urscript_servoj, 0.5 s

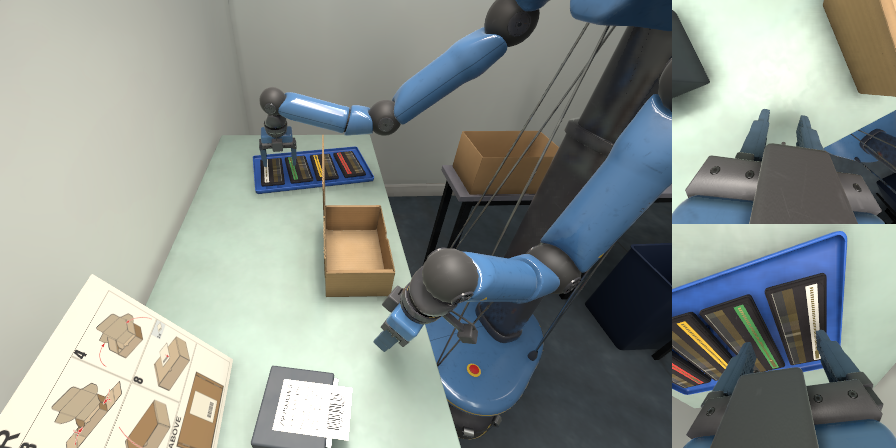R joints 20 41 62 -12 -100 -103, 622 -461 61, -3 -21 -98, 99 -16 0, 85. L joints 10 13 107 16 -110 -57, 526 234 63, 19 -22 -96, -81 -59 -2, 39. Torso joints 622. Base. Camera 732 532 635, -23 -72 -65, -96 28 2
servoj([0.3474, 0.7128, 1.0802, -0.2138, -1.7434, -1.8010]) # right
rq_move(25) # right
servoj([0.1664, 0.2211, 1.8735, 0.2706, -1.9255, -0.9966]) # left
rq_move(148) # left
set_torso([0.622])
set_base([0.000, 0.000, 0.0000])

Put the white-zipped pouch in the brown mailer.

servoj([0.2892, 0.7877, 0.9257, -0.3096, -1.6484, -1.7963]) # right
